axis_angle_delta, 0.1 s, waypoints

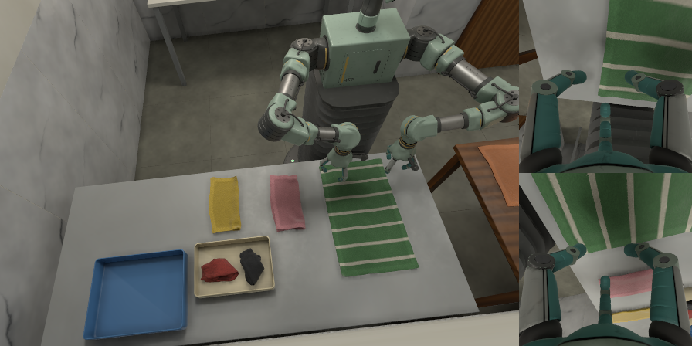R 378 -113 920, 4 -2 -100, 73 -68 4, 63, tips 0 -40 146, 34 20 147, -35 20 146. L 376 131 919, 4 0 -100, 63 -78 3, 64, tips 0 40 146, 34 -20 146, -34 -20 146. Base. Camera 956 -416 2029, -48 -1 -88, 8 100 -5

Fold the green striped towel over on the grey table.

right position: 1.5 -0.5 0.2; rotation: 0.02 0.01 -1.00 8.6; gripper: 6.3; thumb: 0.0 0.0 0.0; index: 0.0 0.0 0.0; middle: 0.0 0.0 0.0
left position: 1.5 0.3 0.2; rotation: -0.07 0.42 0.91 1.9; gripper: 6.4; thumb: 0.0 0.0 0.0; index: 0.0 0.0 0.0; middle: 0.0 0.0 0.0
base: 0.0 0.1 0.0
